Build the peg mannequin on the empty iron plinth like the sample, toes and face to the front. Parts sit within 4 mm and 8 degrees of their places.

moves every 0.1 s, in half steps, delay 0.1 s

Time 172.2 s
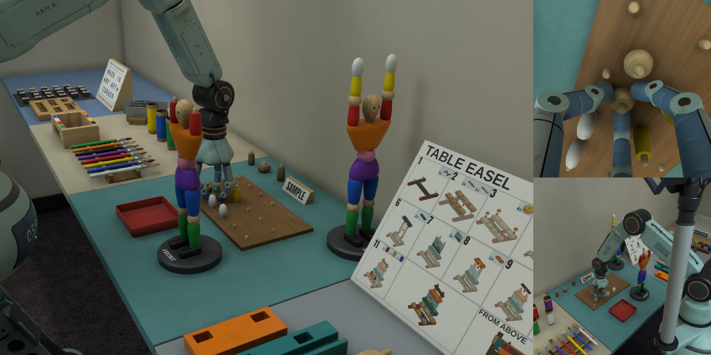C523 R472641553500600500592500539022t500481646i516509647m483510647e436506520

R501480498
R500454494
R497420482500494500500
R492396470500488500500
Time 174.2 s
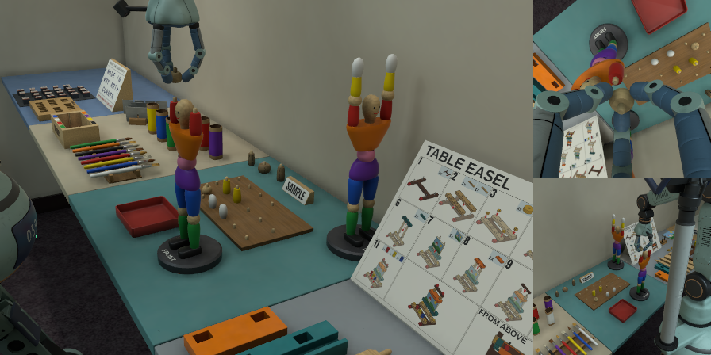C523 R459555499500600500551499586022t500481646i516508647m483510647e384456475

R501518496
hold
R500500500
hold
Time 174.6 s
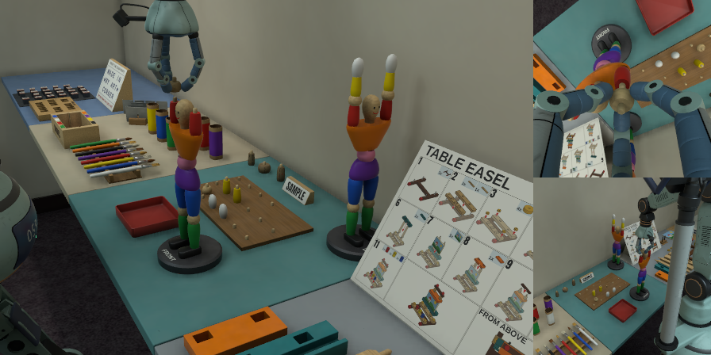C523 R459558498500600500551500586022t500481646i516508647m483510647e385456475

hold
R500504500
R499508502
R499510502i497499499m503497498
R500510500
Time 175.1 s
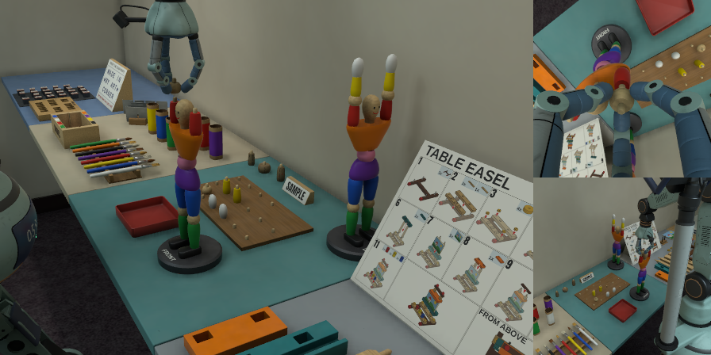C523 R459559498500600500551500586022t500481646i516508647m483510647e386456475

R500510500
R500508500
R500508500
R500508500
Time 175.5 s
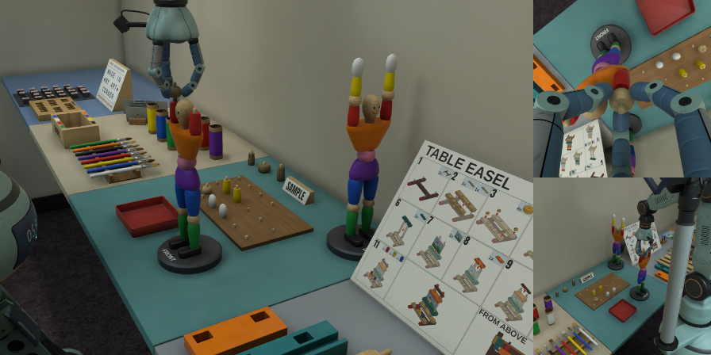C523 R459561498500600500551500586022t500481646i516509647m483509646e386457475

R500508500
R500508500
hold
hold
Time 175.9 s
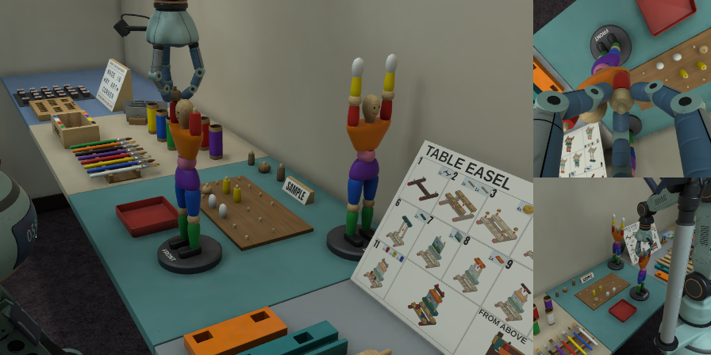C523 R459563498500600500551500586022t500481646i516509647m483509646e387457475

hold
Rt500501500i499499500m502499500
Rt500501500i499500500m501500500
Rt500498500i502501500m498501500
Rt500496500i504502500m496502500
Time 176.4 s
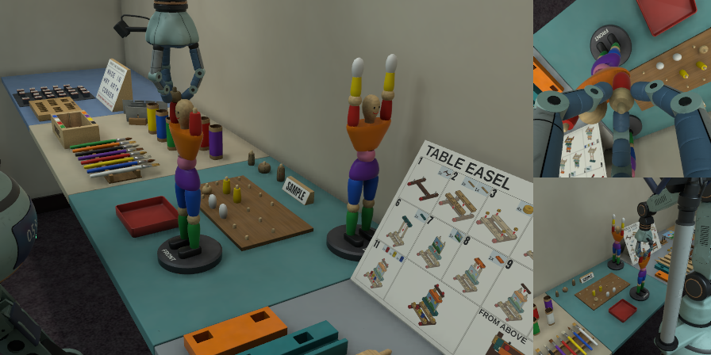C523 R459563498500600500551500586023t500481647i516509647m482509647e387457475

Rt500495500
Rt500497500i504503500
Rm499501500
hold
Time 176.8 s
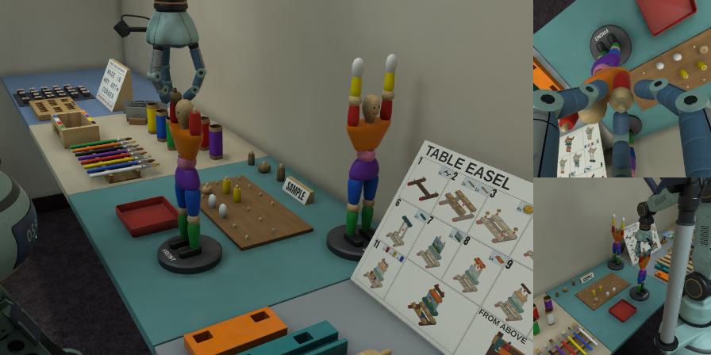C523 R459563498500600500551500586032t500476647i520511647m479511647e387457475

R500498500
R500494500t500499500m500501500
R500484500
R500476500
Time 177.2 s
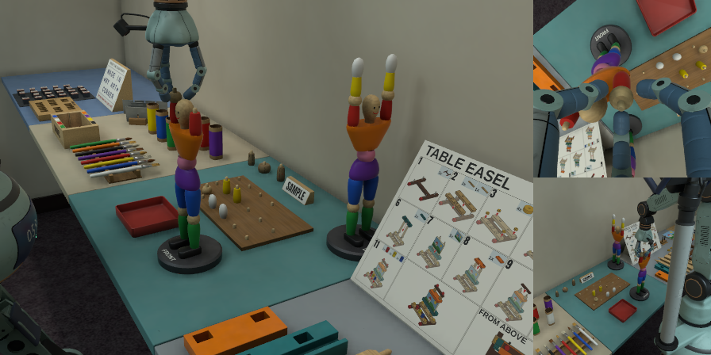C523 R459562498500600500551500586033t500476647i521513647m479512647e387457475

R500472500
R500470500
R500476500
hold
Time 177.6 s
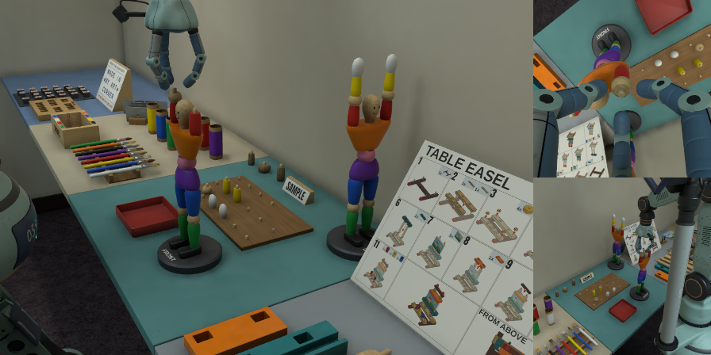C523 R459556498500600500551500586033t500475647i521513647m479512647e384456475

hold
hold
R501484509t500492500i507504500m493504500
R504468522
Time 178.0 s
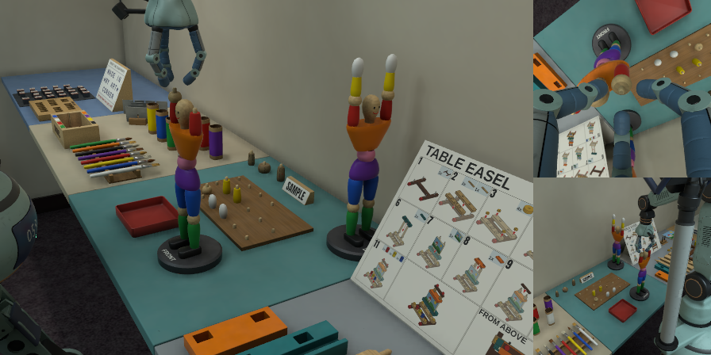C523 R459555498500600500551500586034t500475647i521513647m478512647e384456474

R507476550500494500500t500494500
R510498574500486500500
R513536592502476501500
R512570596502468501500
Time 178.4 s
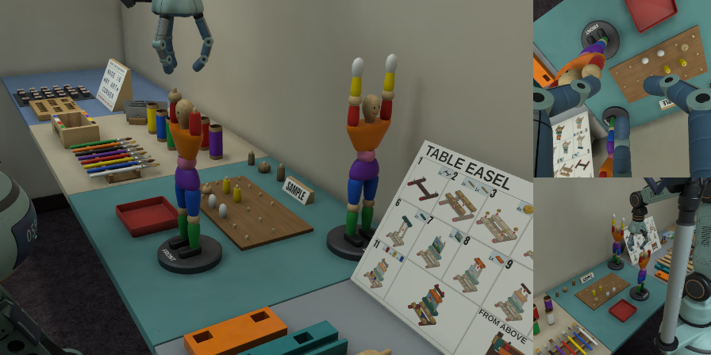C523 R461552511500600499545500589049t500468647i528516647m472516647e386457476

R510592589502462501500
R508600582502456501500
R508606576502454501500
R508610574503452499500
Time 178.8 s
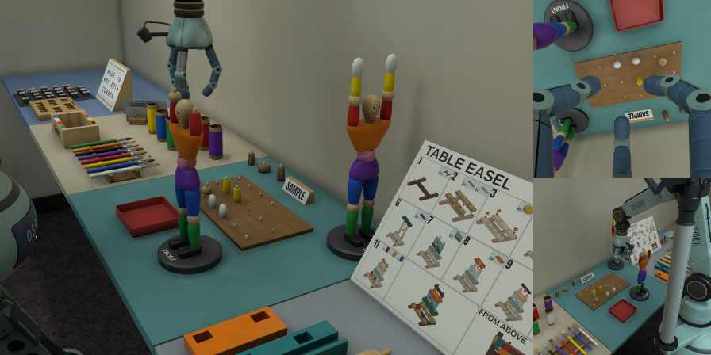C523 R463572530499600499517501599049t500468647i528516647m472516647e401462487

R507612571503452499500
R506610569503452499500
R506610567501454498500
R508614568501456498500
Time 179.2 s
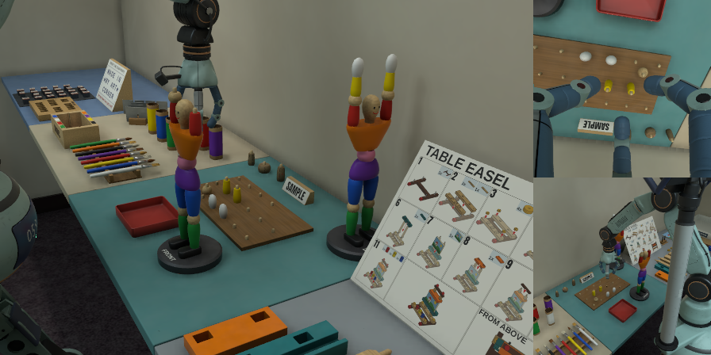C523 R465596545500600499481501598049t500468647i528516647m472516647e415473501

R509614564502460501500
R507612559502466501500
R505602544503476499500
R504586528503486499500
